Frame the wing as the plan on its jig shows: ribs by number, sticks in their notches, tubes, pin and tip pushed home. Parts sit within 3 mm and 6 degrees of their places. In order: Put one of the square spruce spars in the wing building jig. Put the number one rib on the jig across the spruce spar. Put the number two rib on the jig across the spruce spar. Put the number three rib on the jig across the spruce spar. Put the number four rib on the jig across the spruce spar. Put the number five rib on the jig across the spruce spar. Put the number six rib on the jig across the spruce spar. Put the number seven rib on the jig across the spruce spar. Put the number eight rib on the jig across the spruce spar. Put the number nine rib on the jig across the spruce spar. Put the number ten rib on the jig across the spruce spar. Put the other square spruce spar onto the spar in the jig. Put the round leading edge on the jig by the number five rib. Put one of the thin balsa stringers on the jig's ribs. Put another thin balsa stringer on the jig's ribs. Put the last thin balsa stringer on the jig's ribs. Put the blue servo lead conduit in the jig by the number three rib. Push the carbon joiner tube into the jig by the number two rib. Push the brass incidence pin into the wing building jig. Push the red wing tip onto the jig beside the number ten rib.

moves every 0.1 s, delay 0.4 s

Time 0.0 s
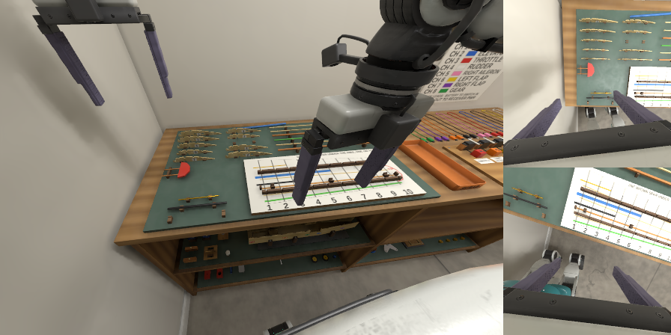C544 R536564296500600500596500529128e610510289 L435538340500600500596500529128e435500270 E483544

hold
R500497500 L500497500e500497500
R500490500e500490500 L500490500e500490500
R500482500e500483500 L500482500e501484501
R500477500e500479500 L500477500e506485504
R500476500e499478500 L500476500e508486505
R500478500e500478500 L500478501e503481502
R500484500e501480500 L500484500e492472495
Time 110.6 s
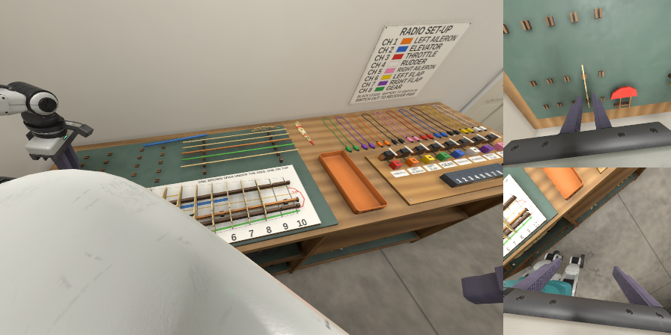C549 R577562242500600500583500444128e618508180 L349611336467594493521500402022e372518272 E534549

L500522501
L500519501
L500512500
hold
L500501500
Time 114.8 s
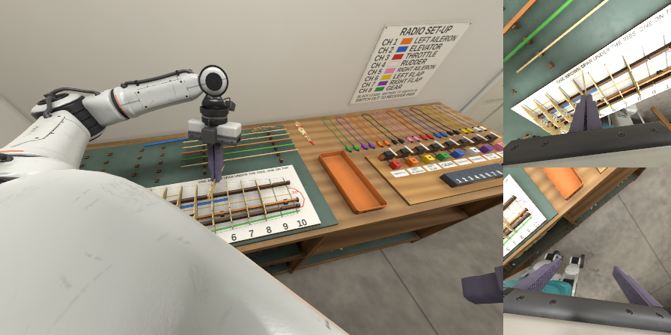C549 R577562242500600500583500444128e618508180 L475603323493594466598501481003e407549322 E534549

L553501496501486499500
L545507496500488499500
L535513497500491499500
L519518499500494499500
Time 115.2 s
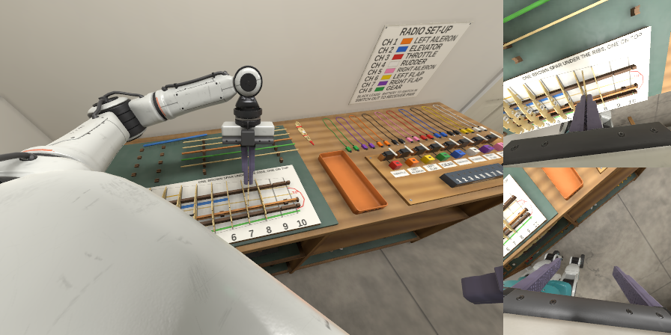C549 R577562242500600500583500444128e618508180 L500603321501594465600500503003e425554329 E534549

L506520500
L500515500
L499507500
hold
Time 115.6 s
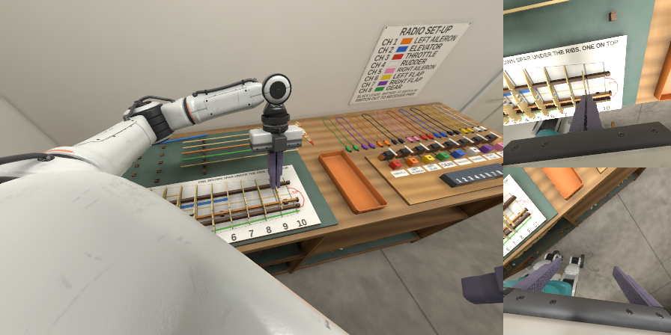C549 R577562242500600500583500444128e618508180 L518607319506594466598500519003e440557331 E534549

hold
hold
hold
hold
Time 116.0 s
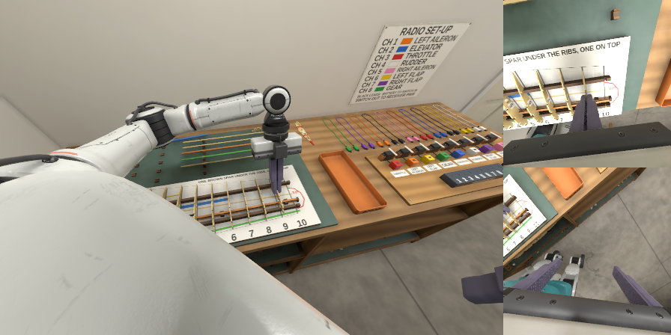C549 R577562242500600500583500444128e618508180 L518612319508594466598499521003e440560330 E534549

L500501501
L500503501
L500503500
L500503499
hold
L500502500
L500503501
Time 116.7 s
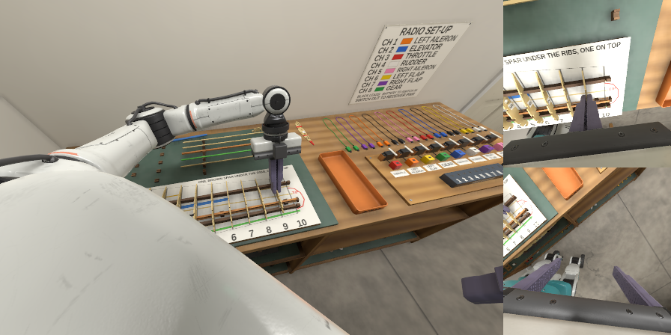C549 R577562242500600500583500444128e618508180 L518612320508594466598500520003e440560330 E534549

L500503500
hold
hold
L500500500
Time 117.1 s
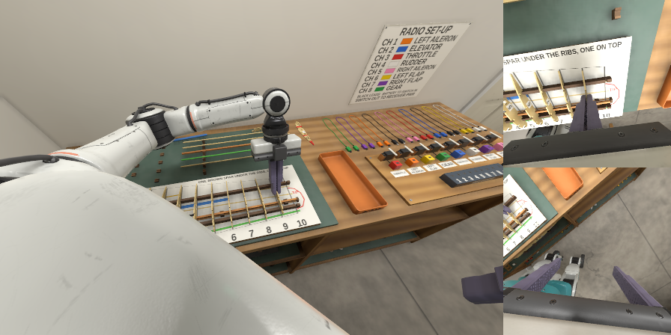C549 R577562242500600500583500444128e618508180 L518613319508594466598500520003e440561330 E534549

hold
hold
L500501500
L500502500500500501519
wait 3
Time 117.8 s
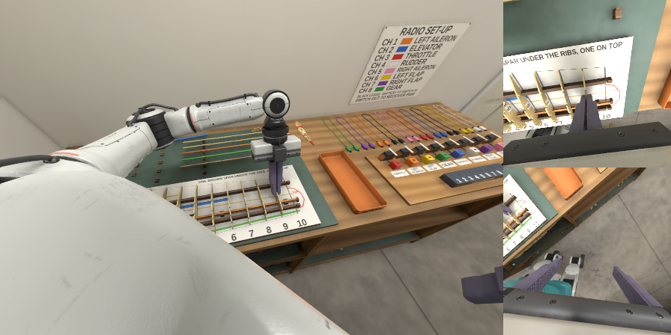C549 R577562242500600500583500444128e618508180 L518614319507594466598500520003e440561330 E534549

L500498500
L500487500
L500476501500501499500
L499474505500507499500
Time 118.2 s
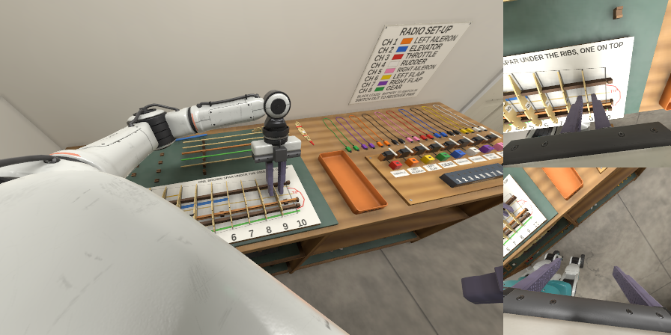C549 R577562242500600500583500444128e618508180 L518615319507594466598500520022e440561330 E534549

L498479510500513500503
L499488513500516501500e514488504
L499497514500517501500e514486504
L499500514500517500500e511486503
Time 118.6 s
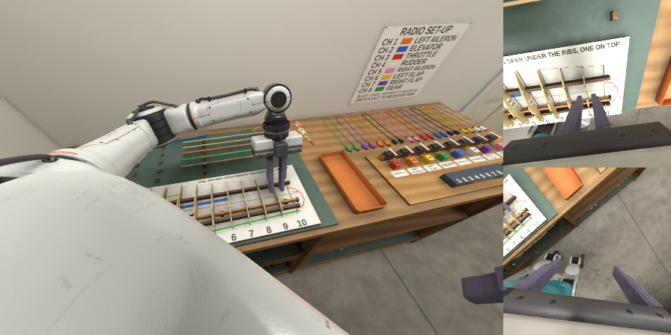C549 R577562242500600500583500444128e618508180 L518609320507594466598500520022e440559330 E534549

L498500515500517500500e512484503
L498501515501518500500e513483503
L499501515501518500500e514484502
L499500515500518500500e514485501
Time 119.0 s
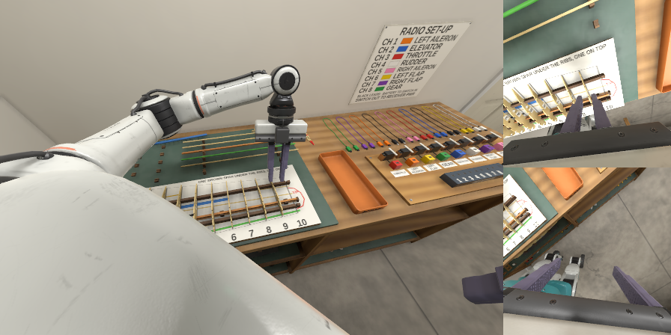C549 R577562242500600500583500444128e618508180 L517603325499594465600500497025e446553332 E534549

L498500515500518500500e514489500
L498500515500517500500e512491499
L499500515501517500500e512489499
L499501516501518500500e514490499
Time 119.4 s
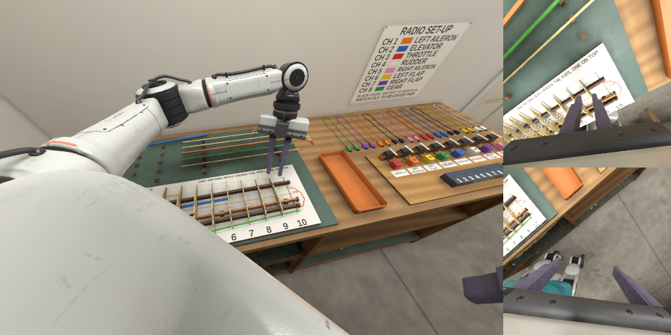C549 R577562242500600500583500444128e618508180 L517603331490594467596500470025e452546333 E534549

L499500516500518500500
L499500516500518500500e511493497
L499500516501518500500e512489498
L499501515501517500500e511491498
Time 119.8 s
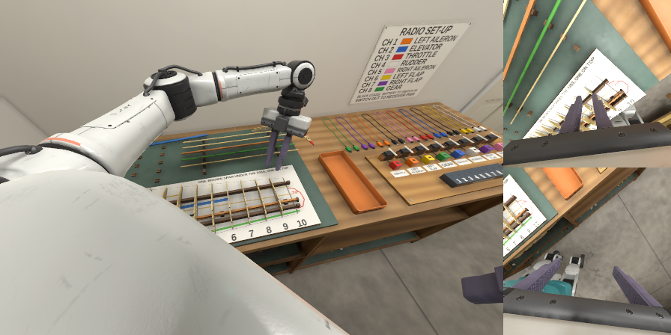C549 R577562242500600500583500444128e618508180 L516604338481594471584500446025e458542333 E534549

L499500516500517500500
L499499517500518500500
L499500516501518500500
L500500514501516500500
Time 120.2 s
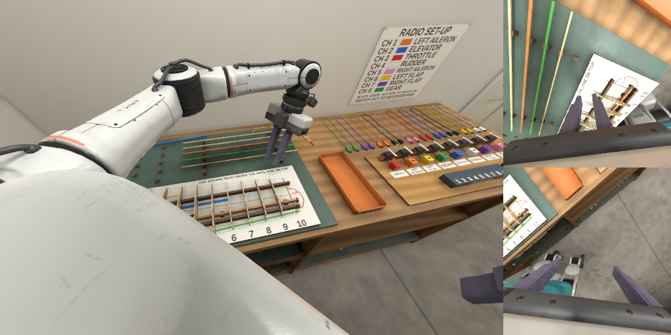C549 R577562242500600500583500444128e618508180 L516604345474594477566500425025e464538332 E534549

L500501513500514500500
L500501510500511500500
L500500507500508500500
L500500504
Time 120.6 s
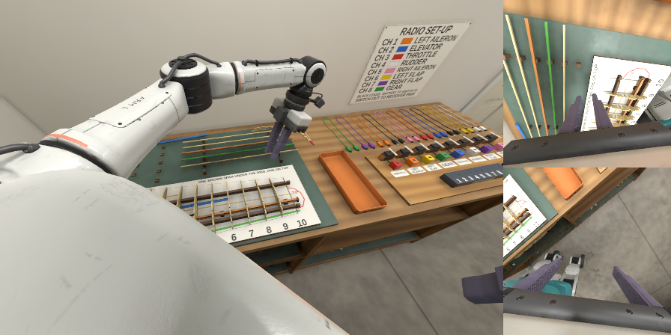C549 R577562242500600500583500444128e618508180 L515604352469594485544500410025e468536331 E534549

L500500502500502499500
hold
hold
hold
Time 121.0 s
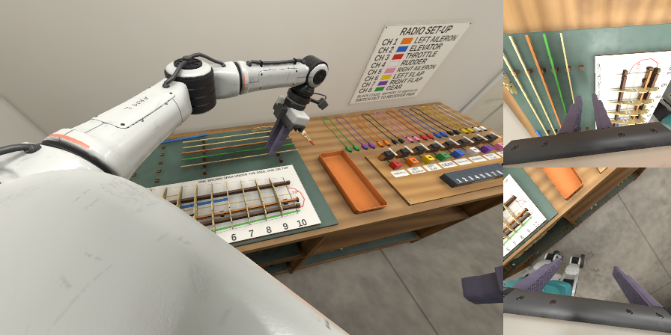C549 R577562242500600500583500444128e618508180 L515604357467594490527500404025e470536330 E534549

L499500500
B500500499
R500500499 L499500500 B500500497
L499500500 B500500496
R501500498500501500500 L498500500500499500500 B500500496
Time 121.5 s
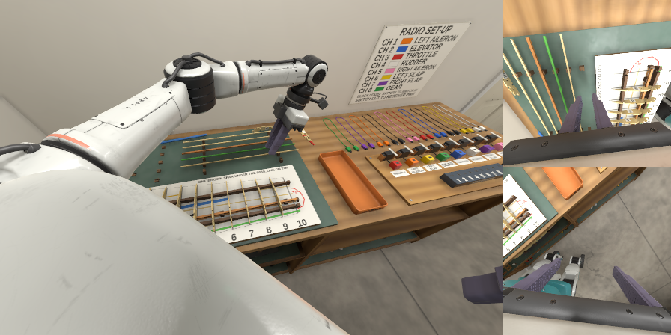C549 R577562242500600500583500444128e618508180 L515604357467594491525500403025e470536331 E534549

L496500501 B500500495
R500500499 L495500501500499500500 B500500493
R500500498 L495500501 B500500491
R501500498 L494500500500499501500 B500500491
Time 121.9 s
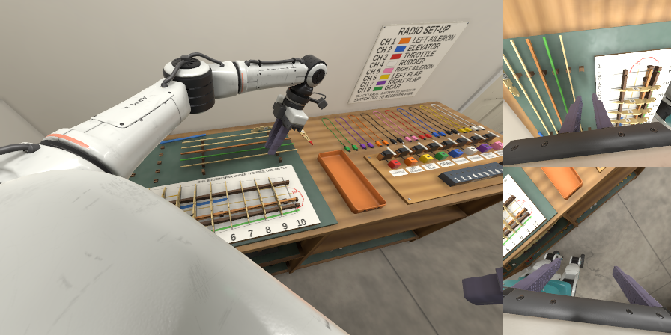C549 R577562241500600500583500444128e618508180 L515604358467594491525500403025e469536331 E534549

R501500498500501500500 L492500501500498501500 B500500490
L491501502500498500500 B500500489
R500500498 L490500501500498500500 B500500487
L489500501500498500500 B500500486
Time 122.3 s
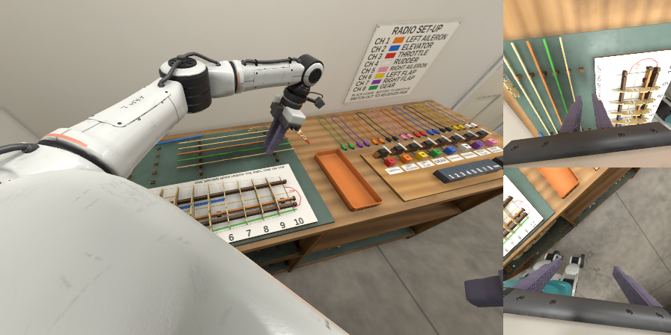C549 R578562241500600500582500443128e618509179 L513604358468594491527500404025e467536331 E534549

R501500498 L488500501500497500500 B500500486
R501500499500501500500 L487500502500497500500 B500500485
L486500502500497500500 B500500484
R500500499 L485500501500497500500 B500500483
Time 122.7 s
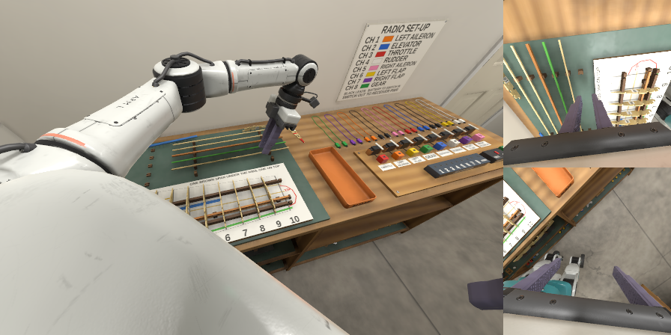C549 R578562240500600500582500442128e618509178 L509604358467594490530500405025e464536332 E534549

R500500498 L484500501500497500500e484496502 B500500482
L483500501500497500500 B500500481
R500500499500501500500 L482500501500497500500 B500500481
R501500499 L482500501500496500500 B500500480
